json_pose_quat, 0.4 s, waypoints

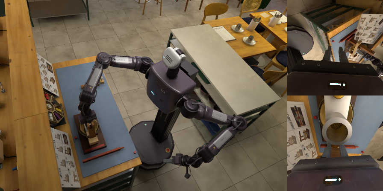R 582 -157 203, 3 20 -98, -99 12 0, 25. L 311 350 210, 42 -58 -69, 64 -35 68, 23. Base. Camera 848 503 1490, -46 -41 -79, -77 62 13
{"right": {"position": [0.582, -0.157, 0.203], "rotation": [0.076, -0.660, 0.744, 0.064], "gripper": 0.025}, "left": {"position": [0.311, 0.350, 0.210], "rotation": [0.387, 0.818, 0.421, 0.059], "gripper": 0.023}, "base": [0.000, 0.000, 0.000]}

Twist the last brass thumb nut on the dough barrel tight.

{"right": {"rotation": [0.092, -0.358, 0.929, 0.037], "gripper": 0.016}, "left": {"rotation": [0.385, 0.821, 0.418, 0.058]}}
